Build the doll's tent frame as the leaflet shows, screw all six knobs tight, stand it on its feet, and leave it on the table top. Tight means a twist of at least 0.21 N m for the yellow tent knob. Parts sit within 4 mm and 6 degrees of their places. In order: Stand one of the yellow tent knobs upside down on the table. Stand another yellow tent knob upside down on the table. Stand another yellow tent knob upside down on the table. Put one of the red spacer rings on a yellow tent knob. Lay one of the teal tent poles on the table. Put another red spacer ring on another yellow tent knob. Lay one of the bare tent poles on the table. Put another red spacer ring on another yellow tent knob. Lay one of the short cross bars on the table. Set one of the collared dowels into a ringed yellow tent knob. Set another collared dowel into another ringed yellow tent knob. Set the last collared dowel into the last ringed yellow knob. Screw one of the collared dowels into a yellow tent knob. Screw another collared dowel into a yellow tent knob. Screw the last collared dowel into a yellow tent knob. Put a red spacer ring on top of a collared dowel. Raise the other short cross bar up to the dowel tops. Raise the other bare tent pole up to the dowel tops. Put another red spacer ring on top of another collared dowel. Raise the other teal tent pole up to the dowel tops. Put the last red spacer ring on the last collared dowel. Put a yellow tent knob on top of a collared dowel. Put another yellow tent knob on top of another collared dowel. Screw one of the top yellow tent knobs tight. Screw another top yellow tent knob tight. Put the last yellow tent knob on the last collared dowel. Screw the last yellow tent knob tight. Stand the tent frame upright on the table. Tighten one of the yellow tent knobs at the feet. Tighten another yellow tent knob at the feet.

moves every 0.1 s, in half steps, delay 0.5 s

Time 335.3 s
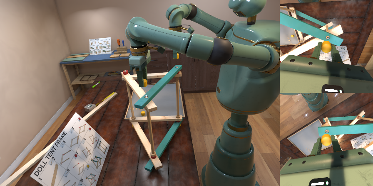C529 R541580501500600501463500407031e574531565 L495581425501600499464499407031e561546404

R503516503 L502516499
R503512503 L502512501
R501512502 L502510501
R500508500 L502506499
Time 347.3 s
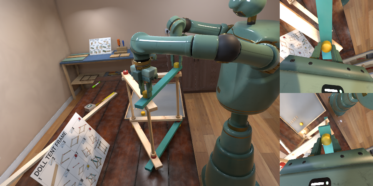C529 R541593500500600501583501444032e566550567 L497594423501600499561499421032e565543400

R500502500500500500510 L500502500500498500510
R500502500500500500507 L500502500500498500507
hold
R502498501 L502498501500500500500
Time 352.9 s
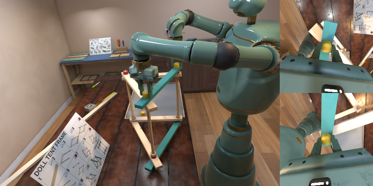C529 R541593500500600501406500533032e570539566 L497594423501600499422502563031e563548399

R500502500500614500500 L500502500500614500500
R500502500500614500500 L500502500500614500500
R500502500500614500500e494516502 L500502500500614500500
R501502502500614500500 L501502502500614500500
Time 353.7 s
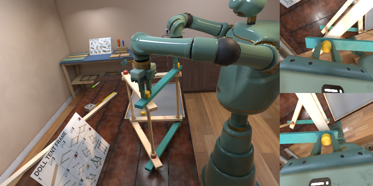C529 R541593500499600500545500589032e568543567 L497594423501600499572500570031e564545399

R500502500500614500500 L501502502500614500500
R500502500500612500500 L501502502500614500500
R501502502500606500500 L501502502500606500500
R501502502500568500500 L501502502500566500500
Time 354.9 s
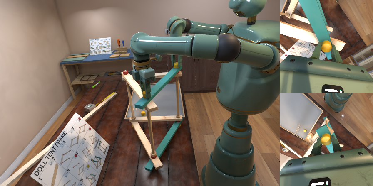C529 R541593500500600501570501429032e565551567 L497594423501600499543499410031e565542400

R502498501500492500500 L502498499500492500500
R502498501500452500500 L502498499500452500500
R502498499500410500500 L502498499500410500500
R502498499500390500500e505486503 L502498499500390500500
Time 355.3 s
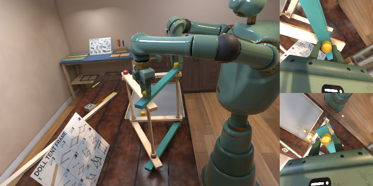C529 R541594500500600501571501429040e565551567 L497594423501600499544499410039e565543400

R502498499500388500500 L500498500500388500500
R501498502500386500500 L500498500500386500500
R501498502500386500500 L502498501500386500500
R500500500500386500500 L502498501501388502500
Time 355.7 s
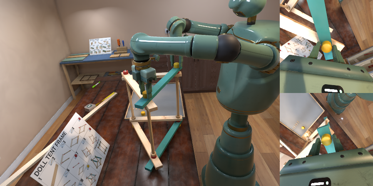C529 R541593500500600501585501448040e565551567 L497594423501600499564499423039e565543400

R502498499500384500500 L502500499501386502500
R502498499500388500500 L501500498500388500500
R502498499500386500500 L500498500500384500500
R500500500500386500500 L501498502500386500500
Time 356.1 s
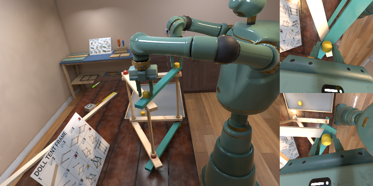C529 R541593500500600501592500538040e567546567 L497594423501600499600499506039e564544400

R501498502500384500500 L501498502500386500500
R502498501500386500500 L502500499500388500500
R502498499500386500500 L502500499500386500500
R502500499500386500500 L502498501500386500500
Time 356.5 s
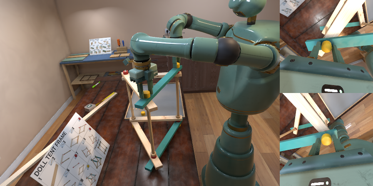C529 R541593500500600501543499590040e568544567 L497594423501600499570500571039e564545399

R500500500500386500500 L500498500500386500500
R501498502499386498500e501500502 L501500502500386500500
R500498500500386500500 L502500499500386500500
R500500500500386500500 L502500499500388500500
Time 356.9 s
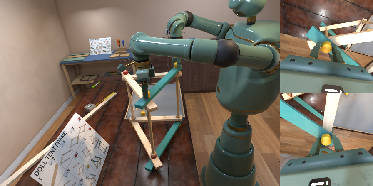C529 R541593500500600501460499592040e569541567 L497594423501600499494501600039e564546399

R502500499500384500500 L502498499500386500500
R502498501500386500500 L502498501500386500500
R502498501500386500500 L501500502500386500500
R500500500500386500500 L500500500500386500500
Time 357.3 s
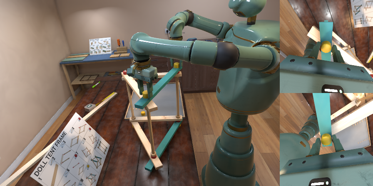C529 R541593500500600501402499521040e569539566 L497594423501600499415501553039e564548398

R500500500499386498500 L502498499500386500500
R502498499499386498500 L502500499500386500500
R502498499500384500500 L500500500500386500500
R502500499500386500500 L501498502502386499500
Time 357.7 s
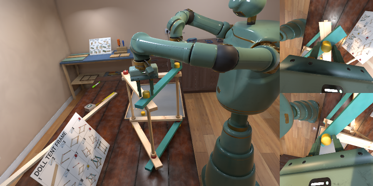C529 R541593500499600501414500449040e570538566 L497594423501600499402500482039e563550398

R501500502500394500500 L502498501502394499500
R501498502500432500500 L502500499500432500500
R502498499500476500461 L502500499500476500461
R502500499
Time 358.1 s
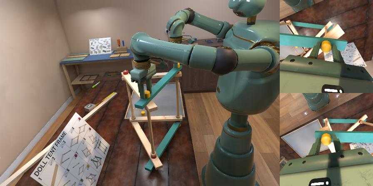C529 R541593500500600500481500402040e571537566 L497594423501600499448499415039e563552398

hold
hold
R502500499500508500500 L501498502500508500500
R500502500500546500500 L501500502500546500500
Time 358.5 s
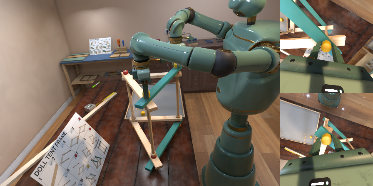C529 R541593500500600500542500409040e571536566 L497594423501600499507499400037e562554398

R501502502500588500500 L502500501500590500500
R501502502500610500500 L502502499500610500500
R500502500500614500500 L500502500500612500500
R502502499500616500500e494512502 L500502500500614500500
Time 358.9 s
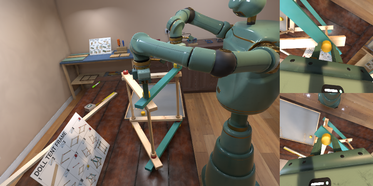C529 R541593500500600500541500409031e571536566 L497594423501600499507499400032e562554398

R502502499500616500500 L500502500500616500500
R500502500500614500500 L500502500500614500500
R500502500500616500500 L500502500500614500500
R500502500500614500500 L500502500500612500500
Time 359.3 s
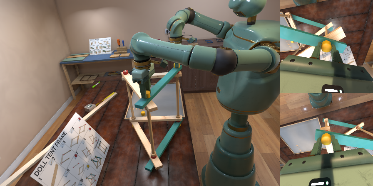C529 R541593500500600500479500402031e571536566 L497594423501600499446500416032e563552398

R500502500500616500500 L499502498500614500500
R500502500500616500500 L499502498500614500500
R500502500500616500500 L499502498500614500500
R500502500500616500500e494512502 L500502500500616500500
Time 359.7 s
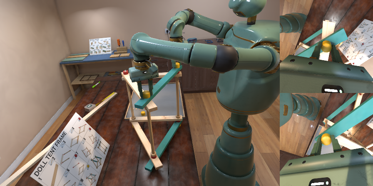C529 R541593500499600500408500460031e570538566 L497594423501600499400501495032e563550398

R500502500500616500500 L500502500501616502500
R500502500500616500500 L500502500501614502500
R500502500500616500500 L498502501500614500500
R500502500500614500500 L498502501500614500500
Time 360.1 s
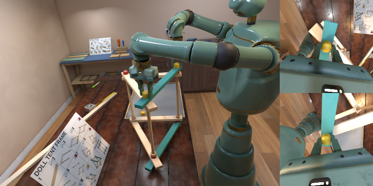C529 R541593500499600501405499533031e570539566 L497594423501600499423501563032e563548399

R500502500500614500500 L500502500500614500500
R500502500500614500500e492520502 L500502500501614502500
R500502500500614500500 L498502501501614502500
R500502500500616500500 L498502501500614500500
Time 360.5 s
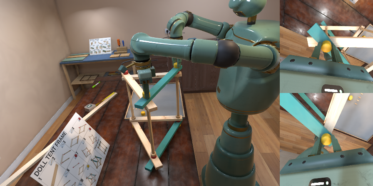C529 R541593500499600501462499593031e569541567 L497594423501600499496501600032e564547399

R500502500500616500500 L501502502500614500500
R500502500500614500500 L501502502500614500500
R500502500500616500500 L501502502500616500500
R500502500500616500500 L501502502500614500500
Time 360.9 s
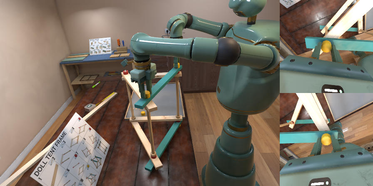C529 R541593500500600501544500590031e568543567 L497594423501600499572500569032e564545399

R500502500500616500500 L501502502500614500500
R500502500500614500500 L501502502500614500500
R500502500501606502500e494526500 L501502502500606500500
R500502500501570502500 L500502500500568500500
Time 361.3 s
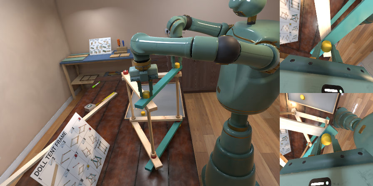C529 R541593500500600501596500527031e567546567 L497594423501600499600499492032e565544400

L500502500500526500500
R501502502500506500500
hold
hold
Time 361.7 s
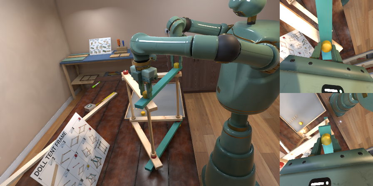C529 R541593500500600501585501447031e566549567 L497594423501600499561499421032e565543400

R500502500500498500510 L501502502500498500510
R500502500500498500508 L501502502500498500507
hold
hold
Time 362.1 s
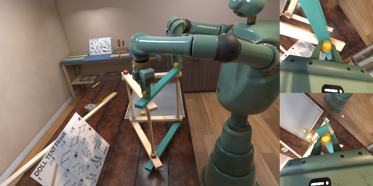C529 R541593500500600501571501430031e565552567 L497594423501600499543499410032e565543400

R502500499500494500500 L502498499500492500500
R502498499500456500500 L502498499500454500500
R501498502500416500500 L502498499500414500500
R501498502500394500500 L500498500500392500500
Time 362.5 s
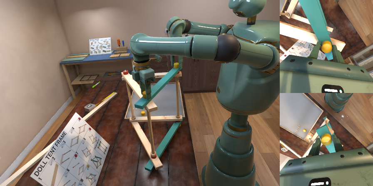C529 R541594500500600501572501430039e565552567 L497595423501600499544499410039e565543400

R502498499500392500500 L500498500501390502500
R502498499500392500500 L502498501501388502500
R500498500500392500500 L502498499500388500500
R501498502500392500500 L502498499500388500500
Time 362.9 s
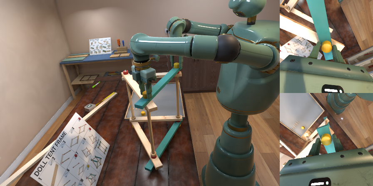C529 R541594500500600501585500448039e565552567 L497594423501600499563498422039e565543400

R501498502500392500500 L500498500500388500500
R502500501500390500500 L500498500500388500500
R502498499498390501500 L501498502500388500500
R502498499500392500500 L502500499500390500500
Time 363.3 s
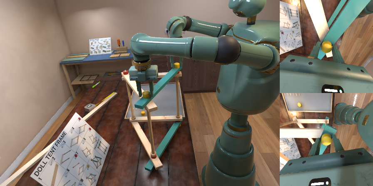C529 R541594500500600501597500524039e566547567 L497594423501600499600499493039e565544400

R502498499500394500500 L502500499500390500500
R500500500500392500500 L502498501500388500500
R500500500500390500500 L502500499500388500500
R500498500500390500500 L501500502500388500500
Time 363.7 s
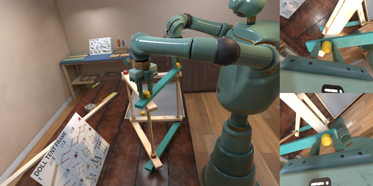C529 R541593500500600501550499587039e568544567 L497594423501600499573500569039e564545400

R502498499500392500500 L500500500500396500500
R502500501500392500500 L502498499500434500500
R502500501500400500500 L502498499500476500500
R500498500500436500500
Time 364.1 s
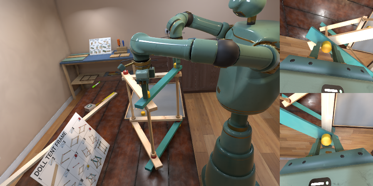C529 R541593500500600501463499593039e569541566 L497594423501600499489501599039e564547399

R500498500500476500461 L501500502500500500461
hold
hold
hold
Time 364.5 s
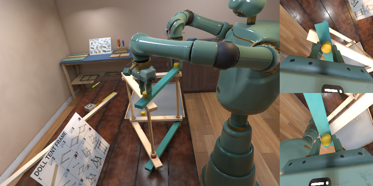C529 R541594500499600501412499547039e570539566 L497594423501600499443501582039e564548399

R500500500500508500500 L502500499500508500500
R500500500498546501500e495512504 L502500499500546500500
R501502502498586501500 L500502500500588500500
R501502502500604500500 L501502502498608501500
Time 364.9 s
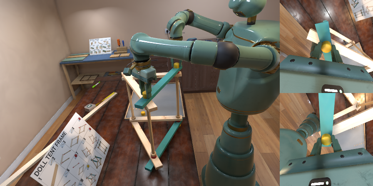C529 R541593500499600501404499529032e570539566 L497594423501600499442501581032e564548399

R502502499500606500500 L501502502498610501500
R502502499500608500500 L500502500500612500500
R500502500500608500500 L500502500500612500500
R500502500500608500500 L500502500500612500500
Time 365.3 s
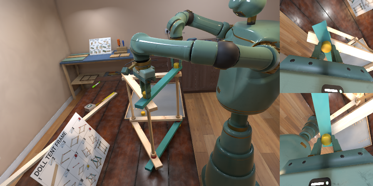C529 R541593500499600501414499551032e569539566 L497594423501600499462501593032e564547399

R500502500500610500500 L502502499500612500500
R500502500500610500500e493520504 L500502500500612500500
R500502500498608501500 L500502500500612500500
R500502500498610501500 L500502500500614500500
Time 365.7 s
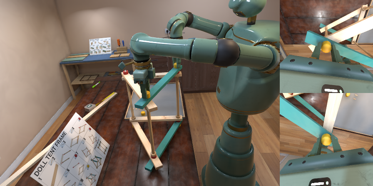C529 R541593500499600501485499599032e569542567 L497594423501600499551500586032e564546399

R500500500500500500500 L500500500500500500500
hold
hold
hold
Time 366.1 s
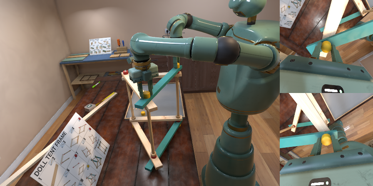C529 R541593500499600501553499585032e568544567 L497594423501600499595499531032e564545400

hold
R500500500500508500500
R500500500500546500500
R500502500500588500500
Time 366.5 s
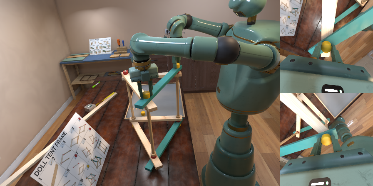C529 R541593500499600501561500579032e567544567 L497594423501600499598499520031e564544400

R500502500500608500500
R500502500500608500500
R500500500500468500500 L500500500500500500500
hold
hold
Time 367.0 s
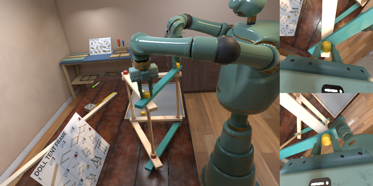C529 R541593500500600501571500570032e567545567 L497594423501600499598499520031e564544400

hold
hold
R500498500500516500500 L500500500500516500500
R500500500500532500500 L502500499500534500500
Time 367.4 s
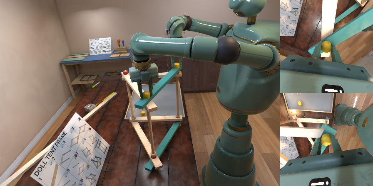C529 R541594500500600501594500534031e567546567 L497594423501600499598499520031e564544400

R502500499500540500500 L502500499500542500500
R502500499500538500500 L502500499500540500500
R499500498500526500500 L502500499500526500500
hold
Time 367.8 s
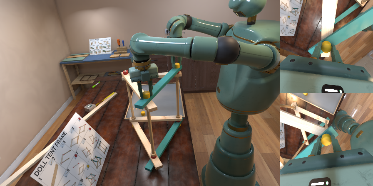C529 R541594500500600501586500550031e567545567 L497594423501600499598499520031e564544400

hold
R500500500500512500500
R500500500500524500500
R500500500500528500500
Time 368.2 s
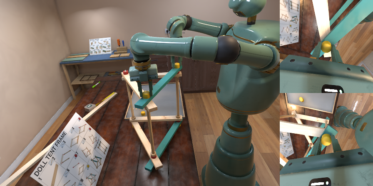C529 R541594500500600501597500525031e567546567 L497594423501600499600499493031e565544400

R499498498500526500500
R499498498501518502500
hold
hold
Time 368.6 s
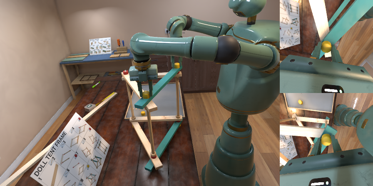C529 R541594500500600501598500520031e567546567 L497594423501600499600499492031e565544400

R500498500498512501500
R500500500498522501500
R500500500500528500500
R500498500500528500500
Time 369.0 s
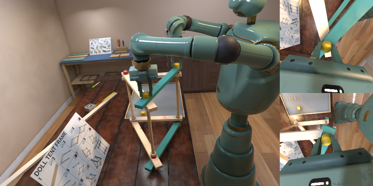C529 R541594500500600501600500504031e567547567 L497594423501600499600499492031e565544400

R500498500500518500500
hold
hold
R500500500500504500515 L502500499500502500515
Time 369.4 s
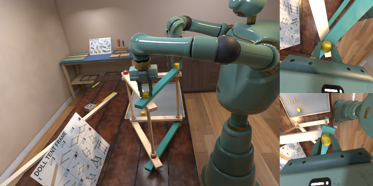C529 R541594500500600501600500496031e566547567 L497594423501600499600499492031e565544400

hold
hold
L500500500
R502496499 L500496500
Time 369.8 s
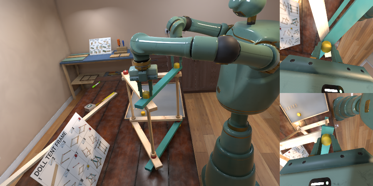C529 R541594500500600501599500484031e566548567 L497594423501600499600499492031e565544400

R502478499 L500478500
R502458499 L502458499
R502450499 L502450501
R502454501 L502454501
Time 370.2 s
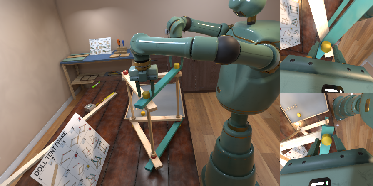C529 R541594500500600501598500483046e566548567 L497594423501600499600499491046e565544400

R502472501 L502472501
R500490500
L500498500
hold
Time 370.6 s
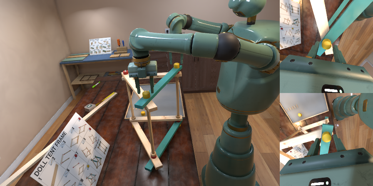C529 R541588500500600501598500482046e567545566 L497589423501600499600499491046e565542401

hold
B502501500
B506502500
B510504501
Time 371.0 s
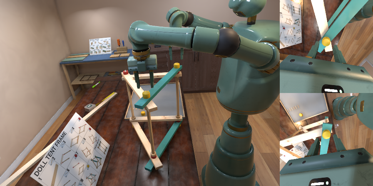C529 R541583500500600501598500482046e569541565 L497584423501600499600499491046e565539403

B513505501
B516506501
B520508501
B523509501
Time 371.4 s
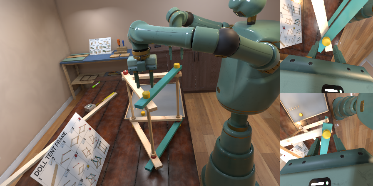C529 R541583500500600501598500482046e568541565 L497583423501600499600499491046e565539403

B524509502
B525510502
B526510501
B525510501
